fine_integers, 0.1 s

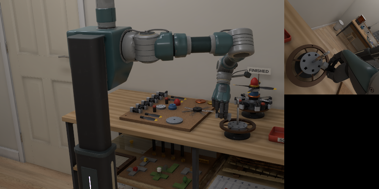R 391 -377 98, 9 8 -99, -98 -16 -10, 20, tips 15 29 124, 24 63 126, 7 64 125, -10 43 56, -22 41 51. Base. Camera -1135 -737 695, 85 43 -30, 43 -90 -5
39136,-37692,9784,-23056,19604,-260,1973,1486,2894,12433,2388,6340,12580,665,6394,12493,-992,4315,5571,-2182,4149,5071,0,0,0

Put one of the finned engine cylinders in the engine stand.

39237,-37793,9413,-22970,19702,-237,512,1693,5101,11653,2192,5120,12190,605,5595,12186,-1004,4340,5558,-2109,4063,5142,0,0,-1
